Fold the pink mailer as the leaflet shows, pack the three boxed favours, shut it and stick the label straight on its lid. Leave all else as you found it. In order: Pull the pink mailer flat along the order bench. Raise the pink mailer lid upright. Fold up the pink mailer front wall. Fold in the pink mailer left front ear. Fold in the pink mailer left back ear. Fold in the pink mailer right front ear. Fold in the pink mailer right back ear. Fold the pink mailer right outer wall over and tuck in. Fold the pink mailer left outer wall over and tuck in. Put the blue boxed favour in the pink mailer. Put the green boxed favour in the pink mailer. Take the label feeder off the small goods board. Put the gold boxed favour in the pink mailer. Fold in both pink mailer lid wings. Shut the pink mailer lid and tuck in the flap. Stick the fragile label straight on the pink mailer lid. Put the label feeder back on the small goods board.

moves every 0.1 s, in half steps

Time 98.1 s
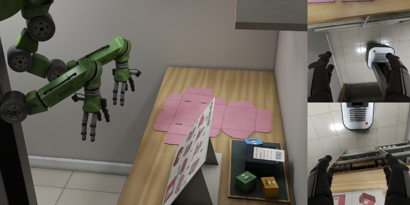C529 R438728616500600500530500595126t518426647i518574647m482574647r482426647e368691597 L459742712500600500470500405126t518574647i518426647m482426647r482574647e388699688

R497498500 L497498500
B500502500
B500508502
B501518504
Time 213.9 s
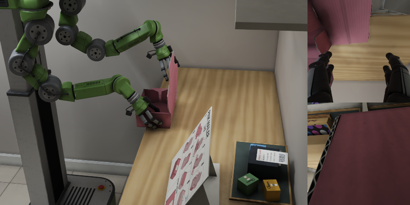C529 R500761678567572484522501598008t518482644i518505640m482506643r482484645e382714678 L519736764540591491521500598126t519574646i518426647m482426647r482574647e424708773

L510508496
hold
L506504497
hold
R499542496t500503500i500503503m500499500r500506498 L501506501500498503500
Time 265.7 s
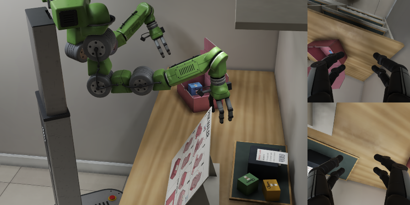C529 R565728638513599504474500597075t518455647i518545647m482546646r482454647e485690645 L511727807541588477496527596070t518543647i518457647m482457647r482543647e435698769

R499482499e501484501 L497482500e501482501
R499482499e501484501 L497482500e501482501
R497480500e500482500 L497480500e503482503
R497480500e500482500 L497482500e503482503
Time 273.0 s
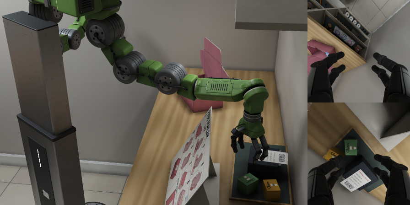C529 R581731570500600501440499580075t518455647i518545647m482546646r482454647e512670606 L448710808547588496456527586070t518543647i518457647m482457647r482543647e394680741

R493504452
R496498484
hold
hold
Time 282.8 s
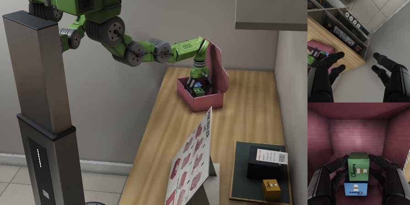C529 R552756741500600500405500469043t518471646i518530646m482529646r482470646e500675687 L448710808547588496456527586070t518543647i518457647m482457647r482543647e394679741

R499498496
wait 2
Rt500506499i500492499m500493499r500508499
Rt500499500i500499500m500499500r500501500
Ri500501500m500501500r500499500
Rt500499500i500501500m500501500r500499500
Rt500498500i500502500m500502500r500498500
Rt500497500i500503500m500503500r500497500
Rt500493500i500507500m500507500r500493500
Rr500494500
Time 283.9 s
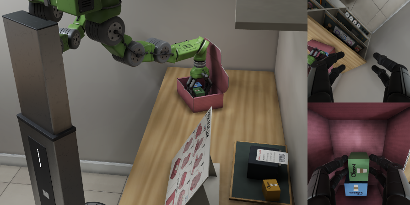C529 R552756741500600500405500469051t518467647i518533647m482533647r482466647e500675687 L448710808547588496456527586070t518543647i518457647m482457647r482543647e394679741

Rm500505500
hold
R499484496
R499460496
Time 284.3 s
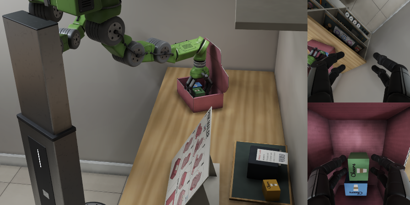C529 R552755741500600500405500468061t518462647i518538647m482538646r482461647e500675687 L448710808547588496456527586070t518543647i518457647m482457647r482543647e394679741

R497438497
R497426497
R497420497
R499420496
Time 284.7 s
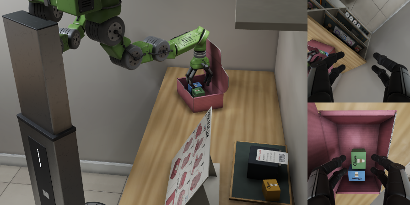C529 R552741741501600500405501469061t518462647i518539647m482538646r482461647e498672685 L448710808547588496456527586070t518543647i518457647m482457647r482543647e394679741

R499436496
R499468496
hold
hold
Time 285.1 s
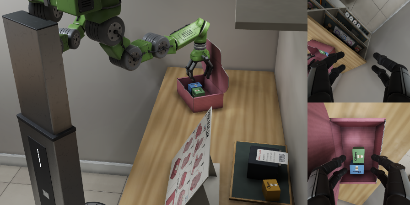C529 R552733741500600500405500469061t518462647i518539647m482538646r482461647e498669685 L448710808547588496456527586070t518543647i518457647m482457647r482543647e394679741

R499498499
R499498499
R499498473501512499500t500494500i500505500m500506500r500495500
R502498429501532499500t500489500i500511500m500511500r500489500
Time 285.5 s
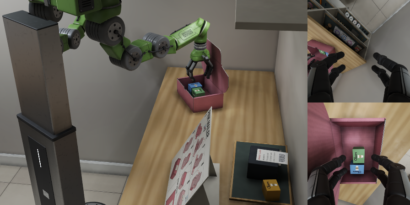C529 R553733740501600500404501471063t518460647i518539647m482540647r482460647e498669684 L448710808547588496456527586070t518543647i518457647m482457647r482543647e394679741

R506496395501548499500t500484500i500516500m500516500r500484500
R509494384501552499500t500483500i500518500m500517500r500482500
R515494384501550499500t500482500i500518500m500518500r500482500
R525496389501548499500t500485500i500518500m500518500r500482500
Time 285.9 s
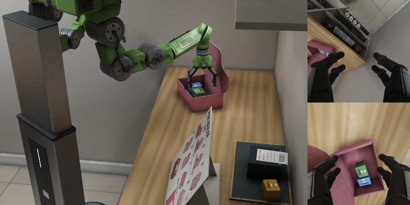C529 R555732718502600501400502506105t518439647i518560647m482560647r482440647e492675669 L447710808547588496456527586070t518543647i518457647m482457647r482543647e394679741

R532496391501546499500t500489500i500514499m500514499r500486499
R533496392501544499500t500492500
R532494391501544499500m500503500
R530494389501544499500r500499500
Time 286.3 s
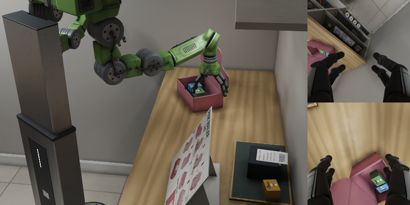C529 R562731695504600503407503537126t518426647i518573647m482573646r482427646e491677658 L448710808547588496456527586070t518543647i518457647m482457647r482543647e394679741

R530494389501544499500
R530494392500544497500
R530494392499544499500
R532494393500544500500
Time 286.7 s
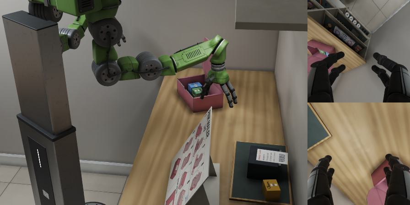C529 R567730675506600502421503562126t518426647i518573646m482574647r482426646e491677649 L448710808547588496456527586070t518543647i518457647m482457647r482543647e394679741

R532494393501544499500
R530494392500544497500
R530496392500544497500
R534498394500542497500
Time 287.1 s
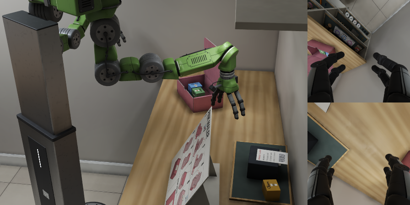C529 R575729650507600501448502586126t518426647i518573646m482574647r482426646e494676642 L448710808547588496456527586070t518543647i518457647m482457647r482543647e394679741

R536502395500540497500
R540506397500540497500
R540506397500540497500
R541506398500540497500
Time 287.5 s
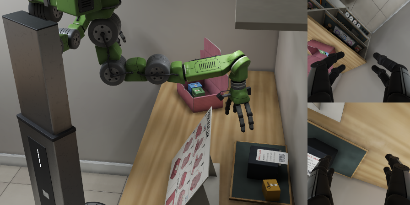C529 R583730631508600500472502596126t518426647i518573646m482574647r482426646e502673634 L448710808547588496456527586070t518543647i518457647m482457647r482543647e394679741

R540506397500538497500
R540506397502538496500
R540506397502538496500
R541506398500540497500
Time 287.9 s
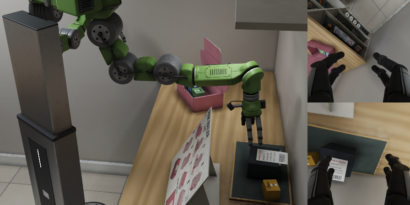C529 R591732609509600499500501600126t518426647i518574646m482574647r482426646e511669624 L448710808547588496456527586070t518543647i518457647m482457647r482543647e394679741

R538504406500536497500
R534504419500532497500
R523502443500522497500
R508498473
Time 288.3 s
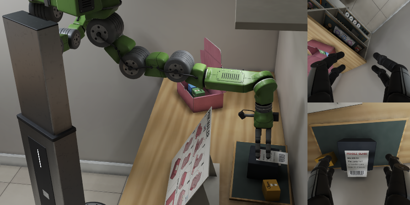C529 R600734589509600498526500597126t518426647i518574646m482574647r482426646e521662615 L448710808547588496456527586070t518543647i518457647m482457647r482543647e394679741

hold
R497498503499500499500
Re497522503
Re498520504
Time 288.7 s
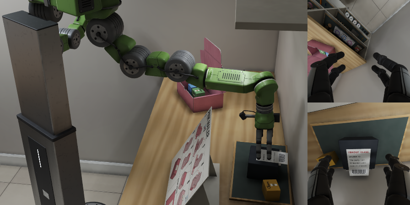C529 R600733589510599497527500596126t518426647i518574646m482574647r482426646e521662614 L448710808547588496456527586070t518543647i518457647m482457647r482543647e394679741

R496500501
hold
hold
hold
hold
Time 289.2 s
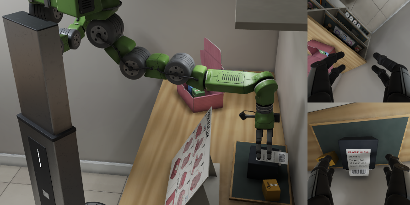C529 R600734589510599497527500596126t518426647i518574646m482574647r482426646e521664615 L448710808547588496456527586070t518543647i518457647m482457647r482543647e394680741

R496498504
hold
hold
hold
